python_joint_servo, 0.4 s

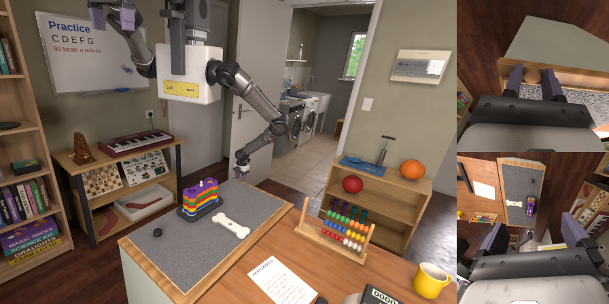R joints 124 -19 -108 21 -50 110 -138, 569 100 818, 0 0 -100, 0 -100 0, 94. L joints -32 47 -76 93 -31 -46 -96, -165 277 18, 0 0 -100, 33 94 0, 37. Torso joints 719. Base. Camera 1116 670 763, -86 -33 -39, -38 92 6
right.servo_j([2.168, -0.333, -1.893, 0.374, -0.880, 1.912, -2.405])
right.gripper.move(0.094)
left.servo_j([-0.559, 0.812, -1.335, 1.619, -0.548, -0.802, -1.680])
left.gripper.move(0.037)
torso.move(0.719)
base.move(0.000, 0.000, 0.000)

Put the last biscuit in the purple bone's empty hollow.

left.servo_j([-0.558, 0.809, -1.335, 1.612, -0.550, -0.799, -1.678])
left.gripper.move(0.028)
